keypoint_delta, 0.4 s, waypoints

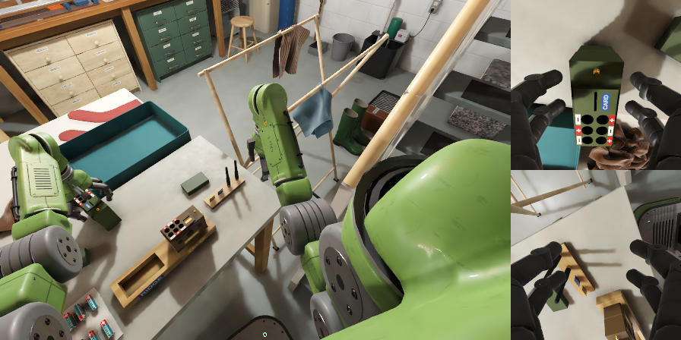R 25 602 489, -2 100 0, 38 0 -92, 72, tips 18 -43 147, 18 44 147, -18 44 146, -18 -44 146. L -515 662 380, 0 100 0, -58 0 -82, 71, tips 18 44 147, 18 -43 146, -18 -43 146, -18 44 146. Base. Camera 1621, 0 79 62, 100 0 0

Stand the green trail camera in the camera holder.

R500500500501500496498500504i500500500m500500500r500500500 L499524501498501497503500504t500501500i500500500m500500500 B500500500
